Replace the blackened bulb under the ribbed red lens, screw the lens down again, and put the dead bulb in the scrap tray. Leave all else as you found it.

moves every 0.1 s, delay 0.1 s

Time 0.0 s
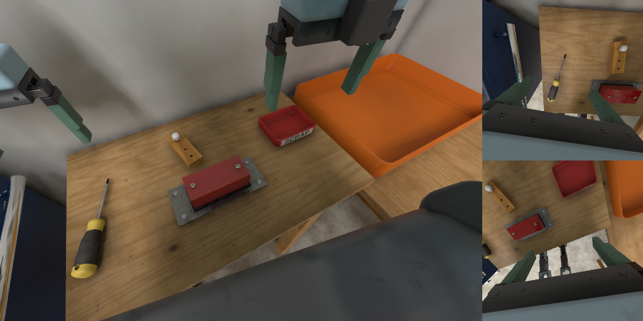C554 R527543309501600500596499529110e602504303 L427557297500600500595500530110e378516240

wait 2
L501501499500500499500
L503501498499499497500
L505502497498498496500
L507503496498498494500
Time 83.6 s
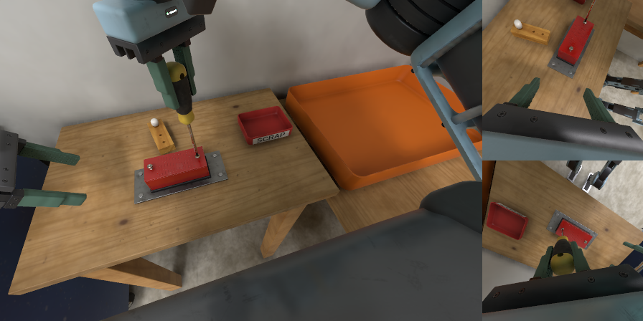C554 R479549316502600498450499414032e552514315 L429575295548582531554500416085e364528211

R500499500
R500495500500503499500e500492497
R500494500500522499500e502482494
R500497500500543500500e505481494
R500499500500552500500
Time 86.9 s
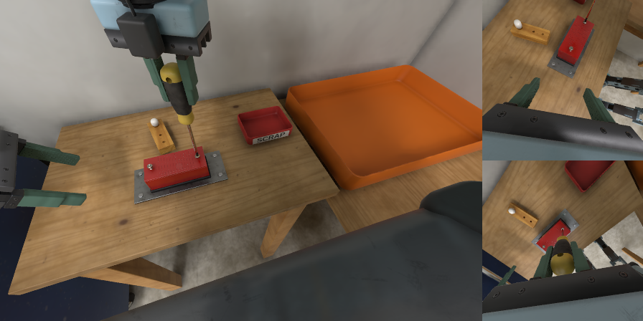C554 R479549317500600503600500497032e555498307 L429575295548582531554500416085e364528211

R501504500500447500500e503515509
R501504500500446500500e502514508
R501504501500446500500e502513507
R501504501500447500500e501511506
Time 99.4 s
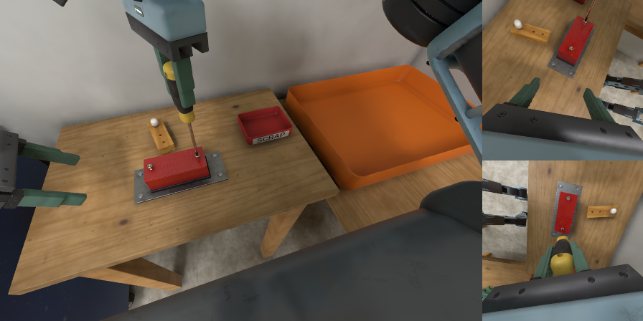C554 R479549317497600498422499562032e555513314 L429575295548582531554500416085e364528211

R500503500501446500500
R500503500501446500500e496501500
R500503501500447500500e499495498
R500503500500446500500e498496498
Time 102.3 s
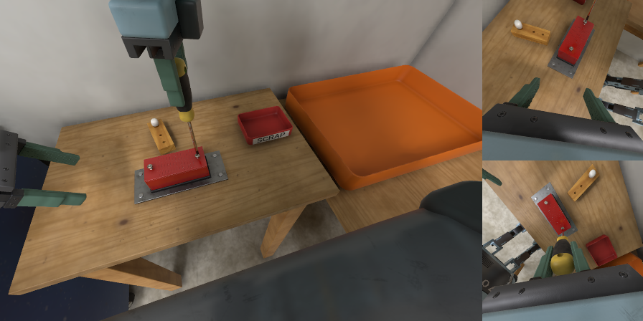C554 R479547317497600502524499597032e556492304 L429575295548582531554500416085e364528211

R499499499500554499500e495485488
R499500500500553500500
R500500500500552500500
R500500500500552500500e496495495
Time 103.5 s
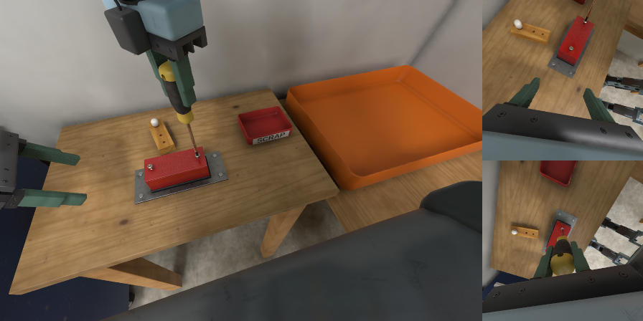C554 R479549317502600503584500446032e554493304 L429576295548582531554500416085e364528211

R501504501499450501500e505524516
R501504500500447500500e504516510
R501504500500447500500e503515509
R501504501500447500500e503514508
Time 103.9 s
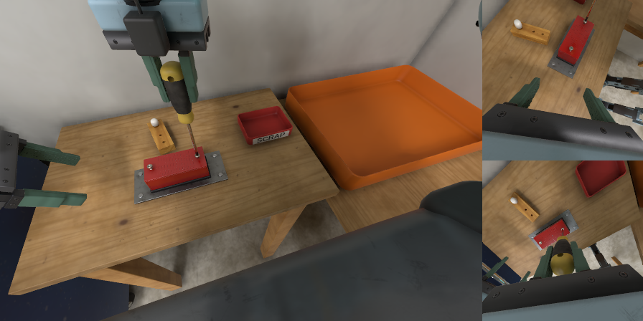C554 R479549316500600504599499516032e555501309 L429576295548582531554500416085e364528211

R501504501500447500500e502513507
R501504501500446500500e502509505
R500504501500446500500e501508504
R500504500500447499500e500509504
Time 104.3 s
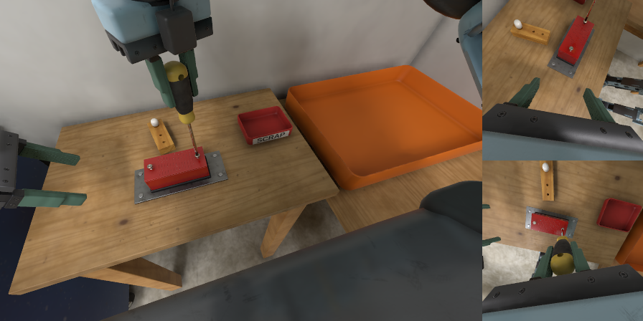C554 R479549317497600502558500582032e557505312 L429576295548582531554500416085e364528211

R500504500501447500500
R501503500500446500500
R501503501500446500500e498513505
R500503501500446500500
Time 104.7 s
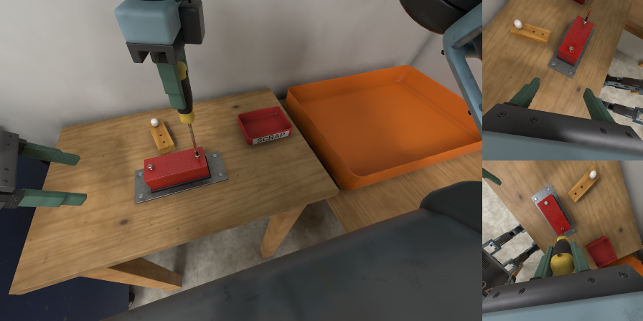C554 R479549317496600500483499598032e556510314 L429576295548582531554500416085e364528211

R500503501501447500500
R500503500501447500500e496509503
R500503501501446500500
R500503501501447500500e497505501
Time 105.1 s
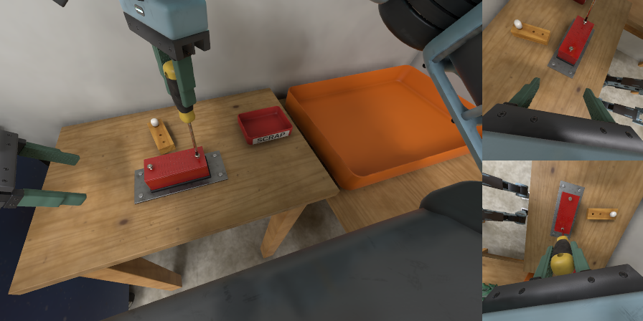C554 R479549317497600498418499557032e554514315 L429576295548582531554500416085e364528211

R500503501501447500500e497498499
R500503500501446500500e497498499
R500503500501446500500e498495498
R500503500501446500500e496495498
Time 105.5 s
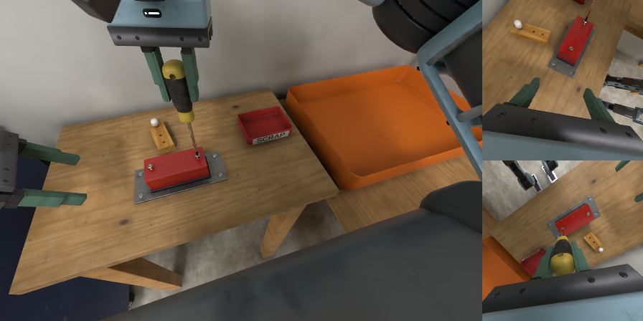C554 R479549317499600497402499482032e553513314 L429576295548582531554500416085e364528211

R499503500501446500500e495499499
R499503500501447500500e497496498
R500503500500460500500
R500503500500482500500
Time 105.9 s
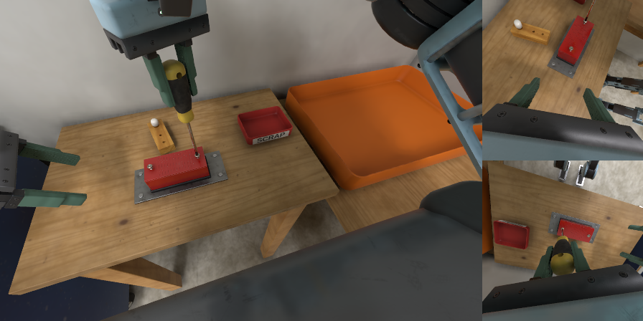C554 R479549316502600498442499419032e552512314 L429576295548582531554500416085e364528211

R500503500500495500500
hold
hold
R500501500
R500496500
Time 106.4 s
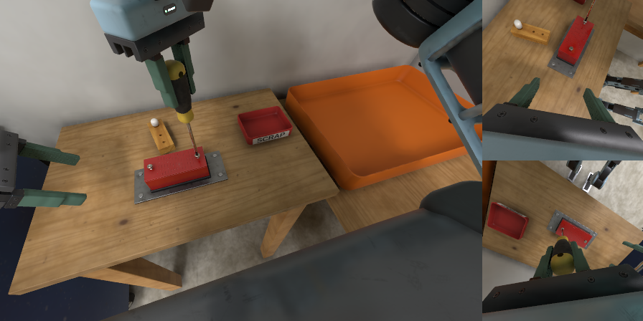C554 R479549316502600498449500414032e552512314 L429575295548582531554500416085e364528211

R500494500500513500500
R500496500500536500500e502490497
R500499501499550499500e504488496
R500500501499553500500
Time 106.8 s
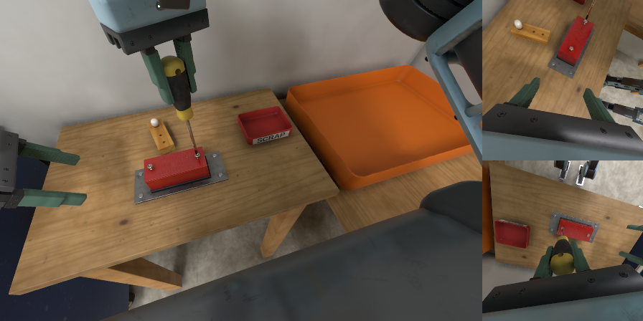C554 R479547316501600497417499445032e553509313 L429576295548582531554500416085e364528211

R500500500500554500500e505489496
R501500500500554499500
R501499500500554499500
R500500499500553500500e504488495
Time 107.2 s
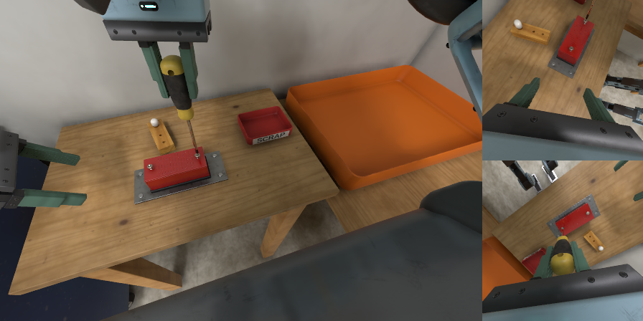C554 R479547317499600498403499523032e555505311 L429576295548582531554500416085e364528211

R500500500500554500500
R500499500499554499500e503487493
R500500500499553499500
R500500499500553500500e501485492
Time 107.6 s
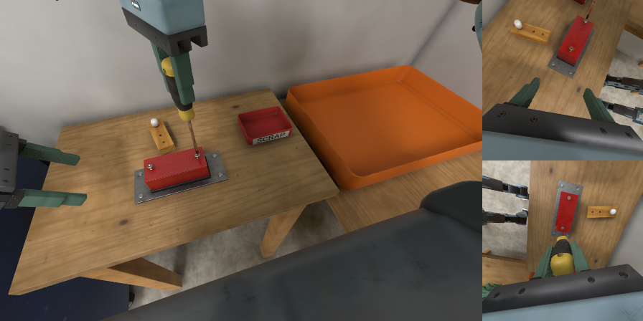C554 R479547317498600499449499586032e556499308 L429576295548582531554500416085e364528211

R500500499500554500500
R500500500500554499500e499485490
R500500500499554499500
R500499500500554500500e497484488
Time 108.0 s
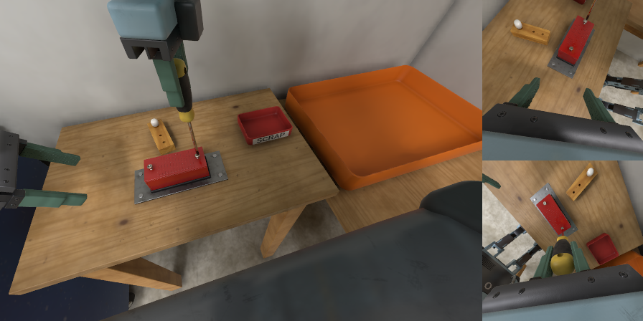C554 R479547317498600501528499596032e556493304 L429576295548582531554500416085e364528211

R500500499500554500500
R500500499500554499500e494485487
R500500500500553499500
R499500500500552500500e496495495
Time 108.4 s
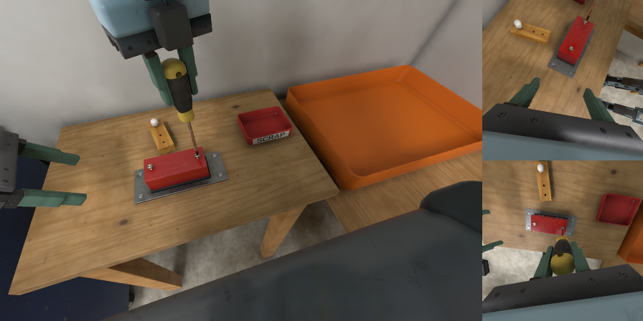C554 R479547316500600503589499546032e554486299 L429576295548582531554500416085e364528211

R499500500500551500500e498503502
R500500501500551500500
R500500500500551499500e497503502
R500499500500552499500e498506505
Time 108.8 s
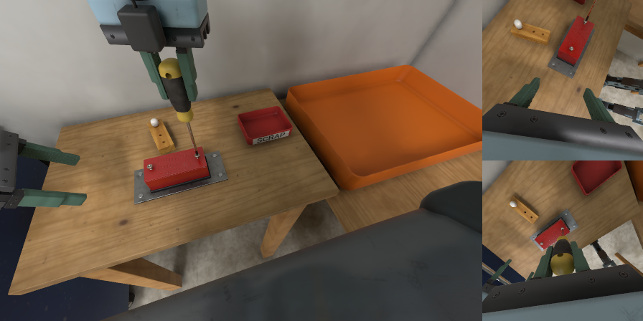C554 R479547316502600503596499471032e553487299 L429576295548582531554500416085e364528211

R500502501500541500500
R500506500500513500500e501508507
R500507499500485500500e504521516
R501505500500465500500e506526519
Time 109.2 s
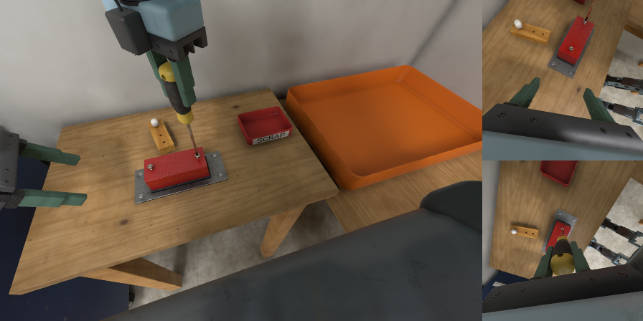C554 R479548317502600503586500449032e553491303 L429576295548582531554500416085e364528211

R501504501499453500500e505522516
R501504501499449500500e505516511
R501504500500448500500e504514509
R501504500500447500500e503515509
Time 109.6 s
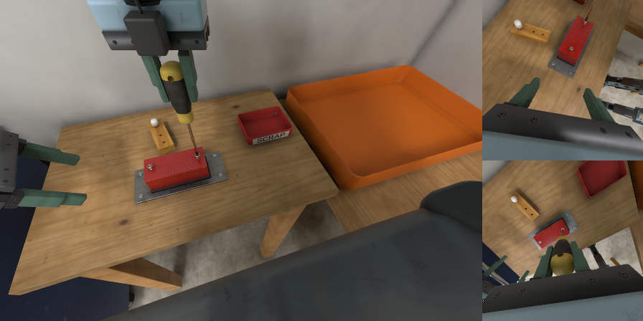C554 R479548316500600504598499518032e555499308 L429576295548582531554500416085e364528211

R501504501500447500500e502513508
R501504501499447500500e502513507
R501504501500448500500e501513507
R500504500500448500500e501510505
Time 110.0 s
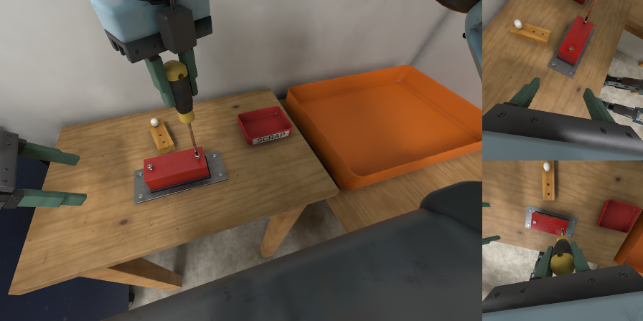C554 R479548317497600502557499582032e556504311 L429575295548582531554500416085e364528211

R500504500500447500500e500508504
R500504501500447500500e499511505
R500504501500448500500e499512505
R501504501500448500500e498512505
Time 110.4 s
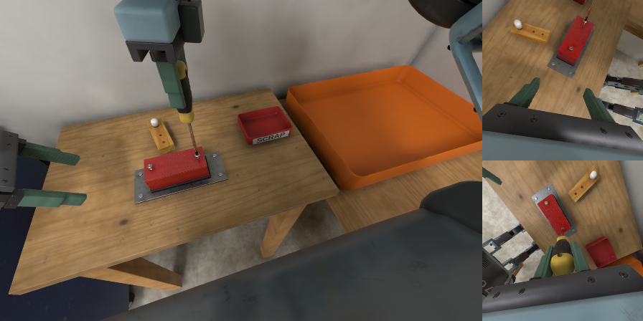C554 R479548317497600500483499599032e556507313 L429575295548582531554500416085e364528211

R500504500501447500500e498513505
R500504500501447500500e497511504
R500503501501447500500e495512504
R500503501500448500500
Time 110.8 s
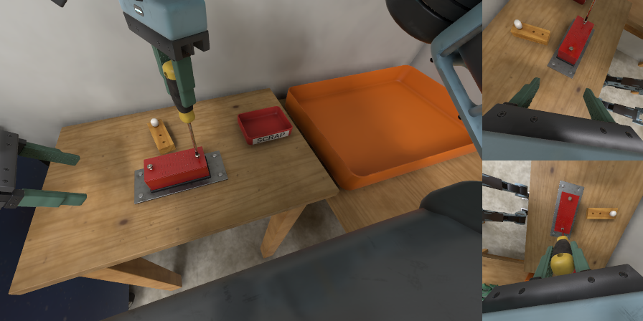C554 R479549317497600498419499558032e555512314 L429576295548582531554500416085e364528211

R500503501500447500500e496508502
R500503500501447500500e497501500
R500503500501448500500e497498499
R499503500501448500500e497499499
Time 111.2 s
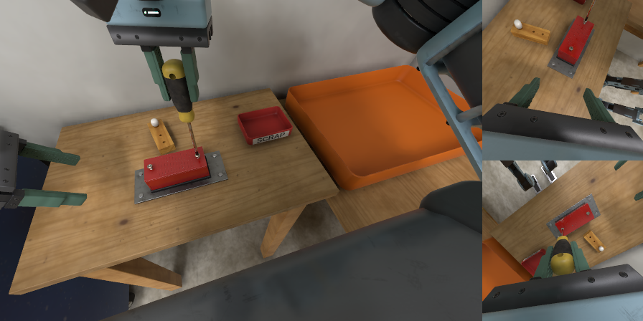C554 R479549317499600497401499484032e553514315 L429576295548582531554500416085e364528211

R499503500500447500500e498496498
R499503500500447500500e498496498
R500503500500447500500
R500503500500448501500
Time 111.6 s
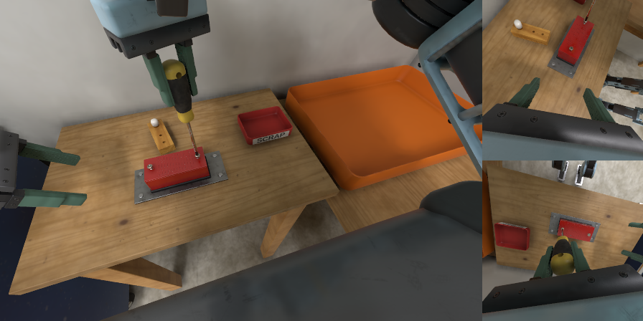C554 R479549316502600498441500419032e552513314 L429576295548582531554500416085e364528211

R500503500500456501500e497506502
R500503500500475500500
hold
hold
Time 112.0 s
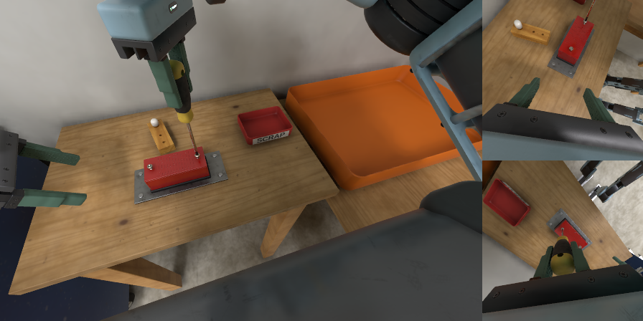C554 R479549316503600499477499403032e551514314 L429576295548582531554500416085e364528211

R500497500 L515501508498503505495
R501489500 L531502515495507511500e516477550
R507477500500500500500 L540501520494509514500e526469562
R515471498500502500500e513480494 L541501520494509514500
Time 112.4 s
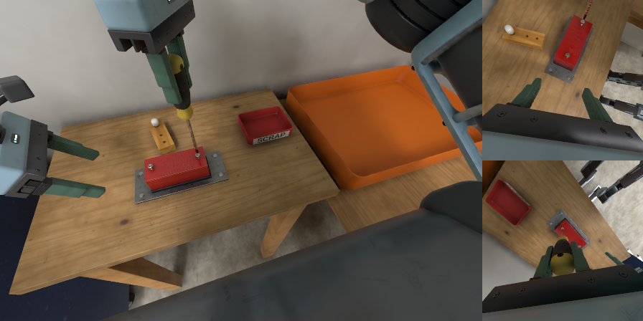C554 R480544316503600499477499403032e552512313 L441576300540589522546501411080e371520228

R530479495500505500500e530480496 L541500519494508514500
R544491494500508500500e546489500 L541500519494508514500
R552499495500509500500e552499501 L536501517494508512500
R553500495500509500500e552503499 L528500514496506510500
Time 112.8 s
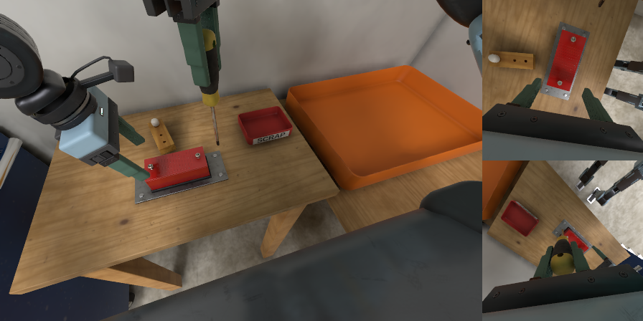C554 R497538314502600499467500405032e569506313 L458576308523597509535500406080e389511252

R552501493500509500500e551505496 L517500508498504506500
R550499492500509499500e549505493 L509499504499502503500
R551499493500509499500e548506490 L503500502499501501500
R552500494500509499500e550507486 L501500501
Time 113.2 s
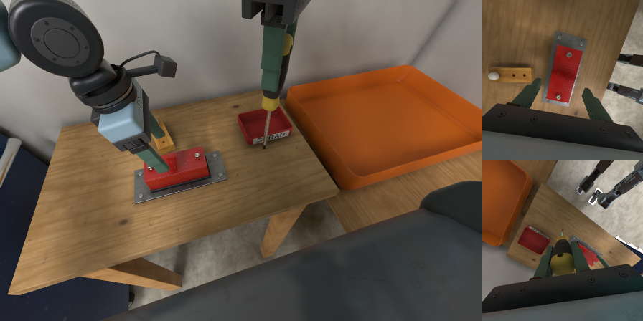C554 R520538311502600499455500411032e591509310 L463576311517598505531500405080e396509258

R552500495500509500500e548509483
R550500494500509500500e546511481 L500500500
R548500494500508499500e541511480
R542500495500507499500e535510480
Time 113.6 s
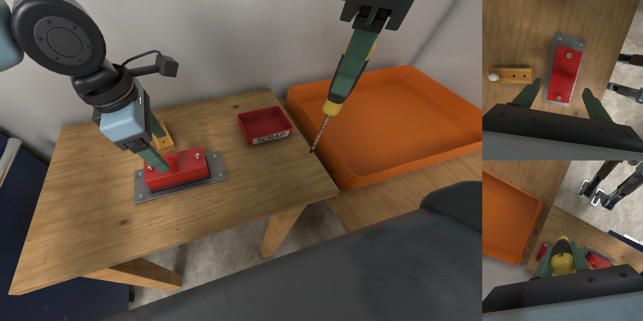C554 R542539308502600498443500418032e611513302 L463576311517598505531500405080e396509258

R525499497
L500500500
hold
R499500500499501500500
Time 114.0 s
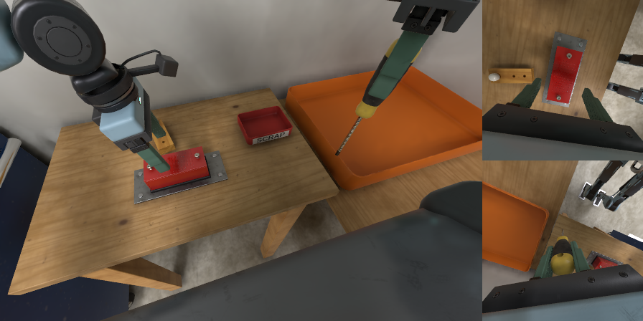C554 R548538307502600498441500420032e616515298 L463576311517598505531500405080e396509258

R500500500
R500500500500500500500
L501501500
L506506502502500496500
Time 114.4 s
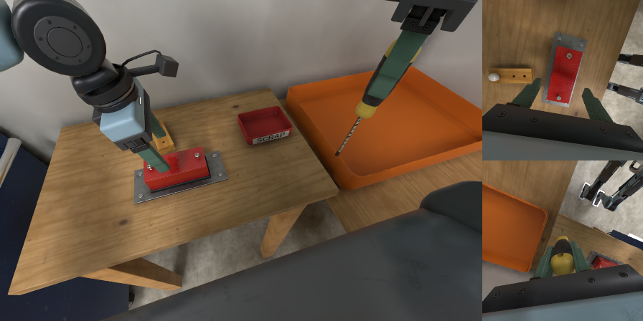C554 R548538307502600498440499420032e616515298 L463576311517598505531500405080e396509258

L513511504503500491500
L514515504503500489500
L512517503503500491500
L508519502502500494500
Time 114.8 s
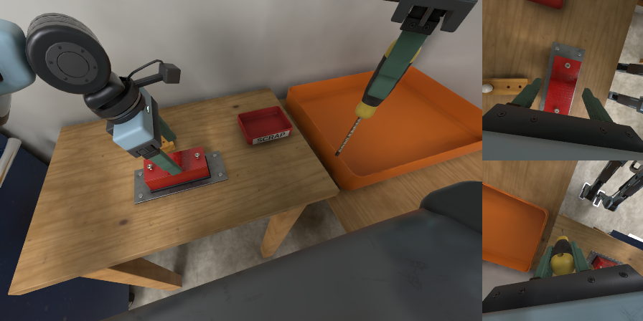C554 R548538307502600498440499420032e616515298 L469582312530595510531500405080e394516259

L505520501501500497500
L502520500
L500519500
L500512500
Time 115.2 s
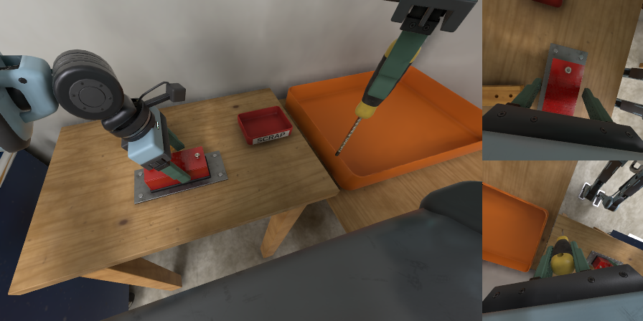C554 R548538307502600498440499420032e616515298 L470591313532594511531500405080e393521261

hold
hold
L500500499500500500475
hold
hold
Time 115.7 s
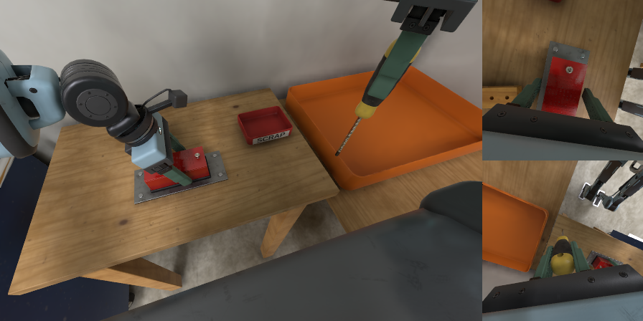C554 R548538307502600498440499420032e616515298 L470592313532594511531500405072e393522261

hold
hold
hold
L500497500500500500496e501494499
L500494500
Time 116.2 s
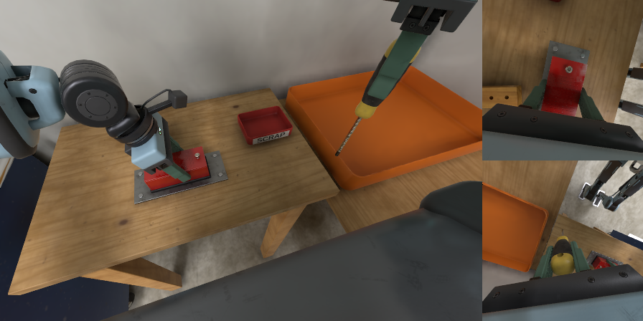C554 R548538307502600498440499420032e616515298 L470592313532594511531500405058e393521261

L500494500
L500497500
hold
hold
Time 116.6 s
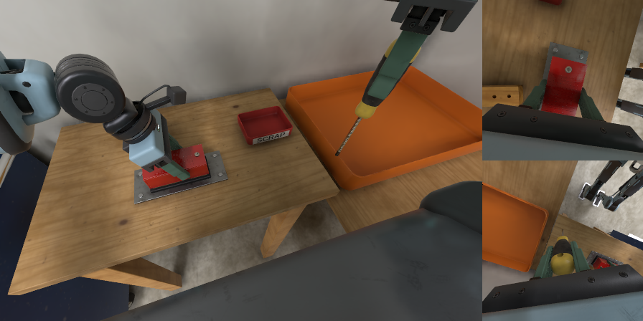C554 R548538307502600498440499420032e616515298 L470590313532594511531500405058e394520260

hold
L500496500
L500490500
L500475499
L501464495
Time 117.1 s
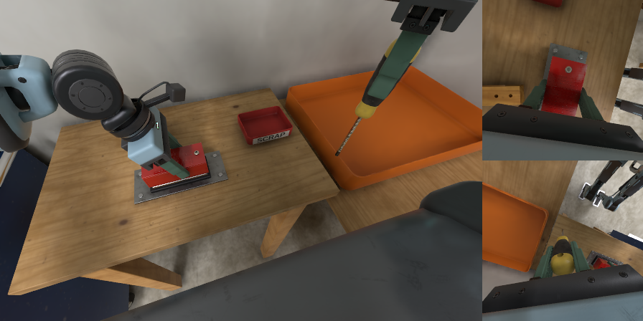C554 R548538307502600498440499420032e616515298 L470587313532594510531500405058e393518259

L507471477e496482489
R500500500 L513488458e494483487
L515504451e495487489
L513515455e497494494
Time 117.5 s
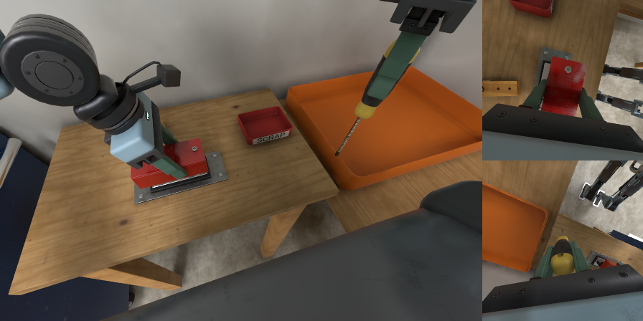C554 R548539307502600498440499420032e616515298 L474578301532594511531501405058e391511255

L508523473e499504501
L503526491e501510506
L501521498e502509506
L500511500
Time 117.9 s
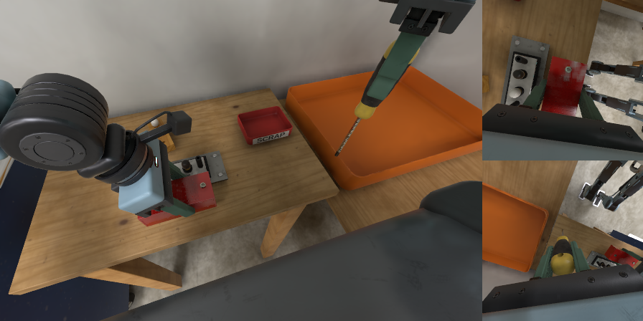C554 R548539307502600498440499420032e616515298 L477587290532594510531500405058e391513256

L500504500
L500502500
hold
hold
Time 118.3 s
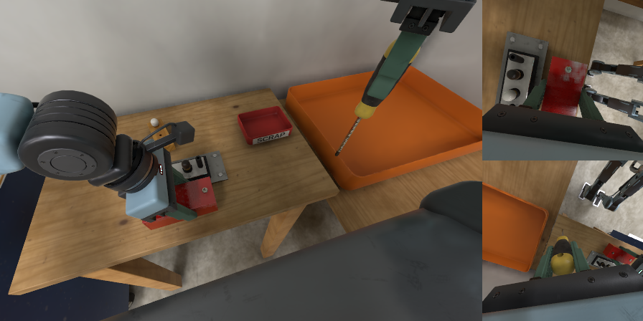C554 R548538307502600498440499420032e616515298 L477589290532594511531500405058e392514256

hold
L500507500
L500515500
L500516500
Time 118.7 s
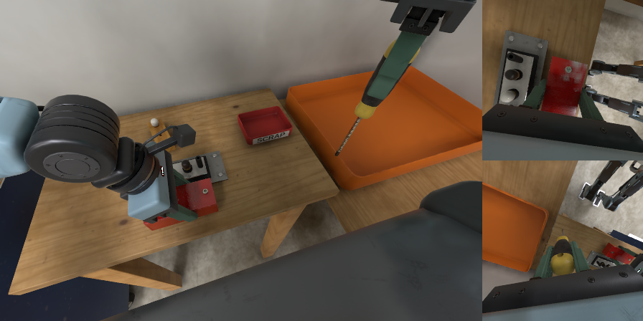C554 R548538307502600498440499420032e616515298 L477593290532594510531500405058e392516257

L500511500
L500506500
L500502500500500500522
hold
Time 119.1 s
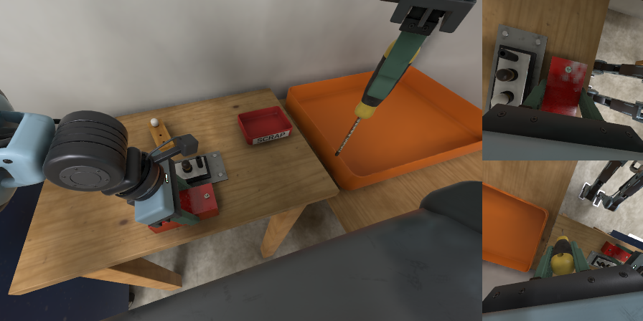C554 R548538307502600498440499420032e616515298 L477596291532594511531500405058e392517258

hold
hold
hold
hold
L500480500e499487494
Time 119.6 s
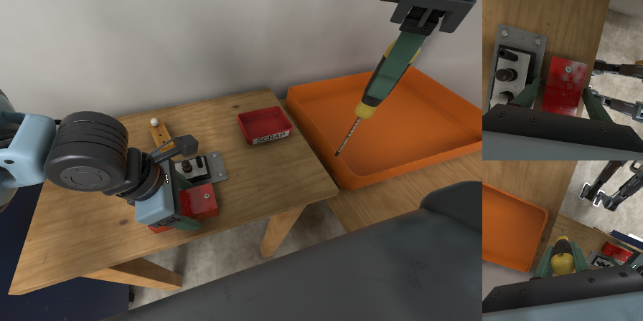C554 R548538307502600498440499420032e616515298 L477596291532594511531500405080e392517258

L498462502500500501462e499480490
L493460511499500505500e504478493
L487469521497500510500
L482482530495500514500
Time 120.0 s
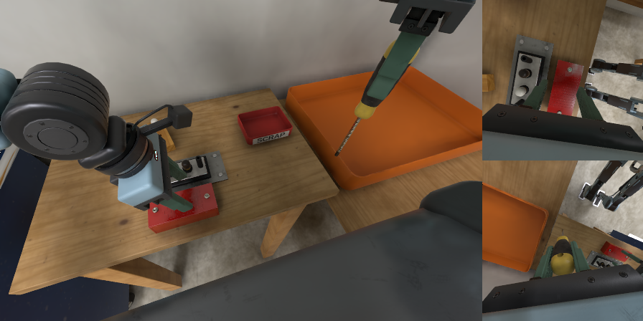C554 R548538307502600498440499420032e616515299 L474580295525596509531501405043e394509256

L478494535494500516500
L479499532495500515500e524495516
L484500525496500512500e520495512
L490500516498500508500
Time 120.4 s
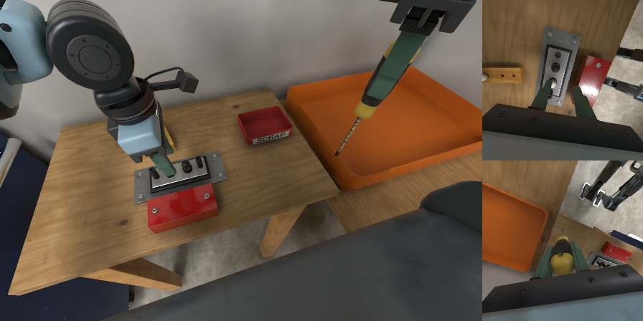C554 R548539307502600498440499420032e616515298 L465579308504600501531499405042e403507262

L495501508499500504500
L497501504500500502500
hold
hold
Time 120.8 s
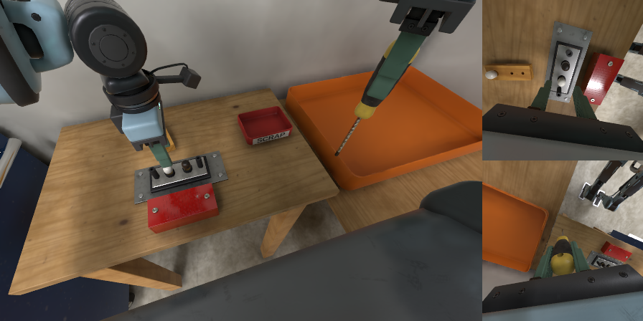C554 R548539307502600498440499420032e616515298 L464579311500600500531500405042e405507264

hold
L504502501502500494500
L507505503504500487500
L508506504505500484500
L509506503506500483500
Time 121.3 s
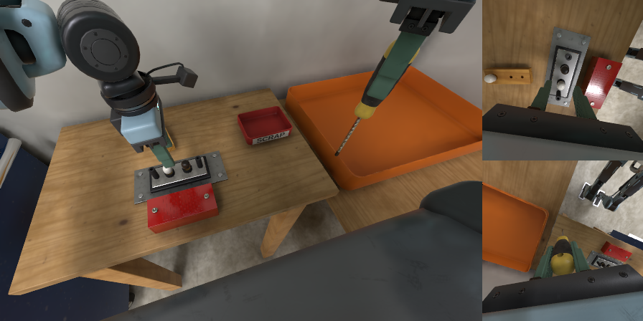C554 R548539307502600498440499420032e616515298 L465580312512599504531500405042e399511262

L510506503506500482500e478518490
L510507503505500482500e479520490
L509509503505500485500e483519492
L506512503504500488500
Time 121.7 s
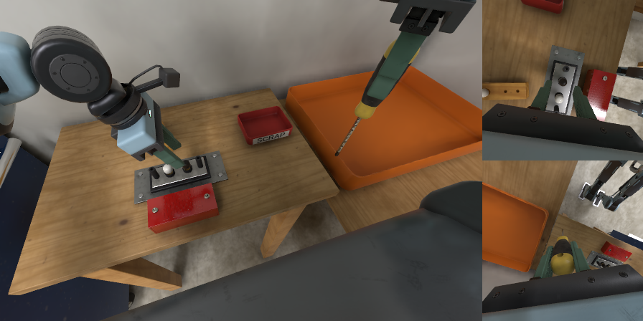C554 R548538307502600498440499420032e616515298 L470583313537592512531500405042e391519258

L504517501502501493500
L501521500
L500514500
L500505500
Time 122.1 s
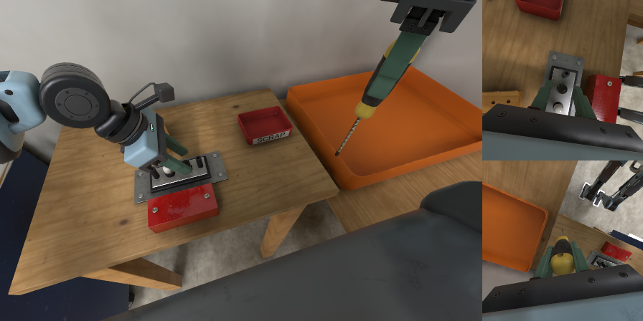C554 R548538307502600498440499420032e616515298 L471591314545588514530500405042e389526258

hold
L500500500500500500460
L500500500500500500460
L500500500500500500462
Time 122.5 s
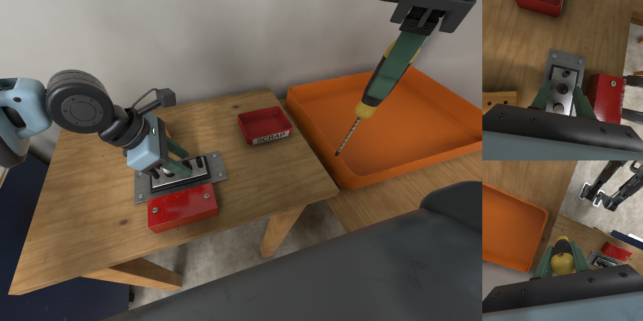C554 R548538307502600498440499420032e616515298 L471591314545588514530500405031e389526258

hold
hold
hold
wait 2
L499495501
